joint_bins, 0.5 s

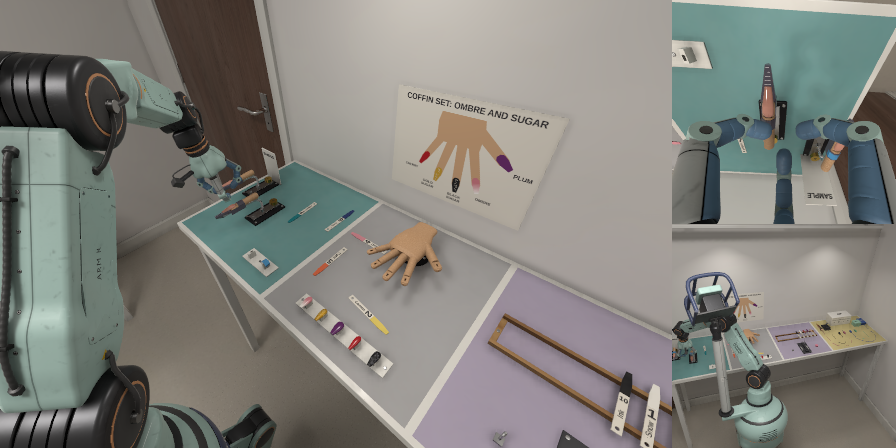R joints -51 25 87 -21 56 -3, 381 409 966, 21 -1 -98, 42 90 8, 30, tips 0 -23 132, 20 11 133, -20 12 132. Torso joints 202. Base. Camera 116 -322 1449, 51 55 -66, 70 -71 -6

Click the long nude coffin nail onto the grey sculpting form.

127 127 130 122 124 146 52 128 130 130 125 126 129 128 128 130 128 128 128 128
